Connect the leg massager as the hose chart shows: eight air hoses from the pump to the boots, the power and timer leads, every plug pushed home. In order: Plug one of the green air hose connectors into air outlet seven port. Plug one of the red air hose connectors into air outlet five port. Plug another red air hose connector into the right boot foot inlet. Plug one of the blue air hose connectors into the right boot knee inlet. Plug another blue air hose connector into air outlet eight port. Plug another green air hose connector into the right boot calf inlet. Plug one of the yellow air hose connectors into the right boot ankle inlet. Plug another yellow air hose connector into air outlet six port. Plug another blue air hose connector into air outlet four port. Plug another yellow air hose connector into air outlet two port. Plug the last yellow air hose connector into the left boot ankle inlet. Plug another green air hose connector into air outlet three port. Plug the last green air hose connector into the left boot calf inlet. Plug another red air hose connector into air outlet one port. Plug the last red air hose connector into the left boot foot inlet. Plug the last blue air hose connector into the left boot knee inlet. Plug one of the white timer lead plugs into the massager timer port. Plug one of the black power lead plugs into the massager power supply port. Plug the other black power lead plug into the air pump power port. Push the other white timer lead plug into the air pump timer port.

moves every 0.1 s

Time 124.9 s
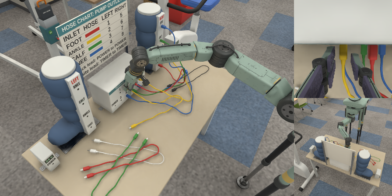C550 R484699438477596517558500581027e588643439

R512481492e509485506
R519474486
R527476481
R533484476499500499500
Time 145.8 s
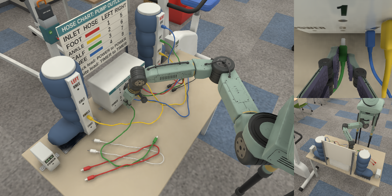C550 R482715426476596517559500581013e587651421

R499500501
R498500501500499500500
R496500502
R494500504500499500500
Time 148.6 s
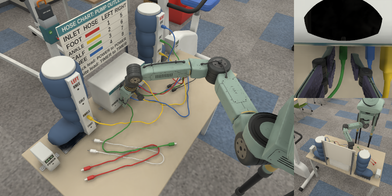C550 R478714429476596517558500582027e582651420

R509477494500499500500
R515465490500497500500
R521458485500490500500e522477500
R523460482500482499500
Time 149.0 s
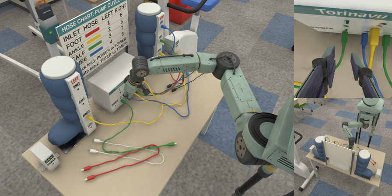C550 R484700424474595515549500587027e589645421

R524470481500472499500
R523482480499463499500
R522493480499457499500e522510502
R519499480499455499500e516511501
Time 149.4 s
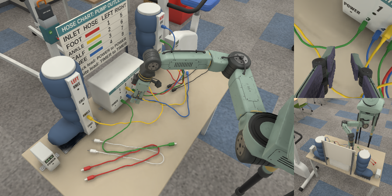C550 R494693416471596500497499600027e600645421

R518501480500453499500
R518502480500453498500
R518500480500453498500e501512501
R518500481500454499500e498509501
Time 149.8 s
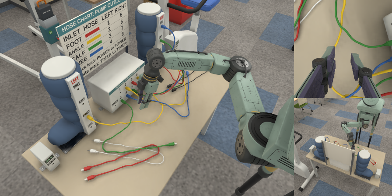C550 R502693407479596483435499576027e603650421

R518500480500453499500e495508501
R517501480500454499500e492507501
R517502479501453499500e490506501
R517501479501453499500e489505500
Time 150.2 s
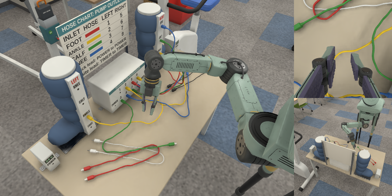C550 R509693399495597475402499518027e601653422

R517500479501454499500e489494500
R518500478500453499500e491485500
R518499478500454500500e494474499
R518502478500454500500e495477498
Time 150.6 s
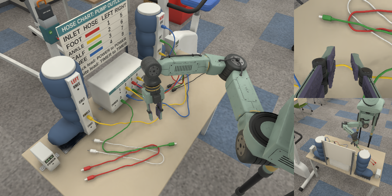C550 R517693390512597478412500452027e597648421

R517500478501454500500e494475497
R517500478501454501500e495474496
R518500478500455501500e495478496
R518500478500455500500e493490498
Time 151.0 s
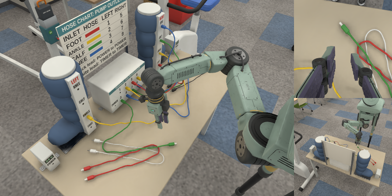C550 R524694380521597491462500408027e595638420

R518501478500456500500e496485497
R516504480499460500500e497487497
R513512485499469500500e496498499
R509521490500479500500
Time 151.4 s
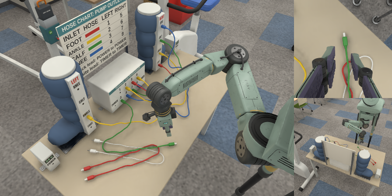C550 R530697373522597503513500401027e593634419

R505529494500488500500
R502529497
R500521499499499500500
R500512500e501503501
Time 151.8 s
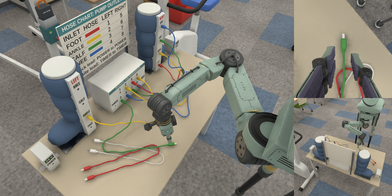C550 R531708371522597504521500402027e591641420

Re501499500
R500501500
hold
hold
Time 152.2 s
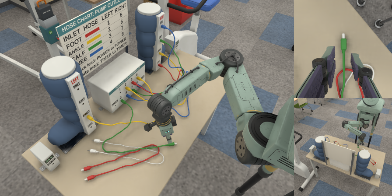C550 R531708371522597504521500402027e591641420

R504501500500500502500
R508504500500499503500
R508510501500499503500
R505516500500499502500
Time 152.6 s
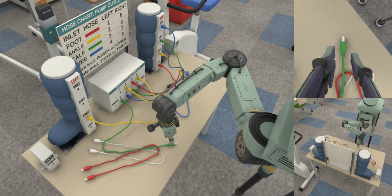C550 R534711372519598505522500402027e595642421

R502522500
R500525500
R500524500e497510501
R500520500e498507501
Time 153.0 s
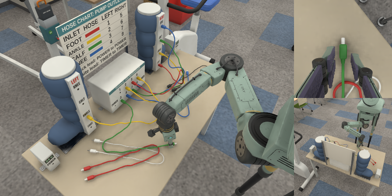C550 R534721371518598505522500402027e595647421

R500512500
R500506500
hold
hold
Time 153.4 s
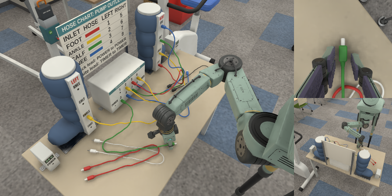C550 R534724371518598505522501402027e595649421

hold
R500500500500500500479
hold
hold
hold
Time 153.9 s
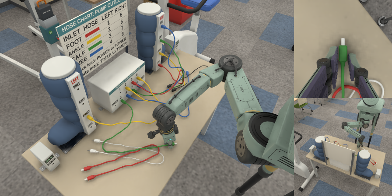C550 R534724371518598505522501402014e595649421

hold
hold
hold
hold
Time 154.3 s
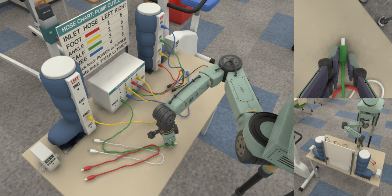C550 R534724371518598505522501402013e595649421

R500498500
R500494500
R500483500
R499468500500501500500
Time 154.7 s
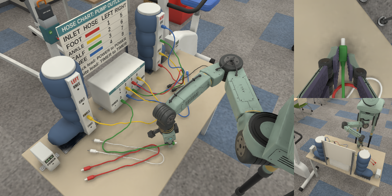C550 R534720371518598505522501402013e595647421

R496453501500505500500e503475497
R492444501500512499500e501469496
R485446501499522499500e495470494
R478455502499532498500e490473494
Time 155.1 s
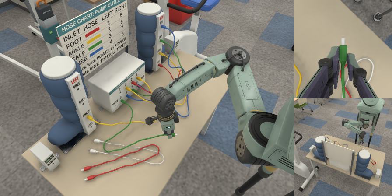C550 R531699372518598501505501400013e595636420

R472468503500540498500e486477494
R469480503500545499500e486482494
R467487503499547499500e488484494
R467489503499548500500e491485494
